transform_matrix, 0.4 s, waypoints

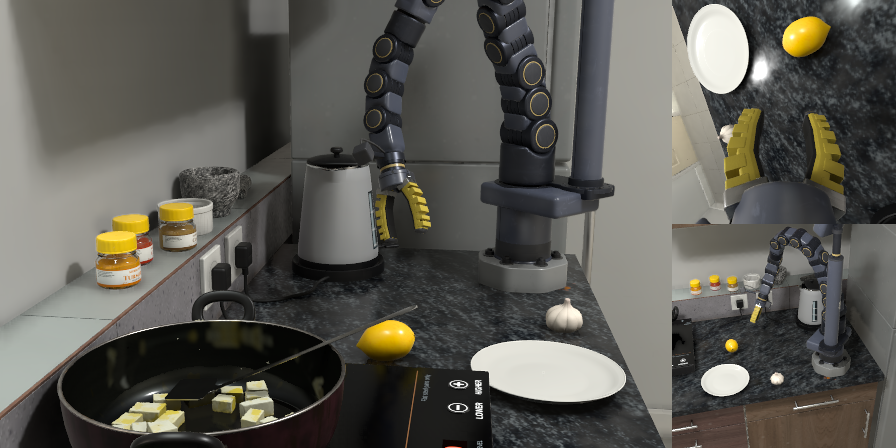R 348 68 1066, 14 48 -87, 36 -84 -41, 40. Camera 1143 987 1360, -57 -79 -23, -81 59 0
matrix: 0.922 0.362 0.139 0.348 0.258 -0.839 0.479 0.068 0.290 -0.406 -0.867 1.066; gripper: 0.040

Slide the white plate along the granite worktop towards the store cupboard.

matrix: 0.964 0.239 -0.117 0.356 0.265 -0.820 0.507 0.203 0.025 -0.520 -0.854 0.981; gripper: 0.031
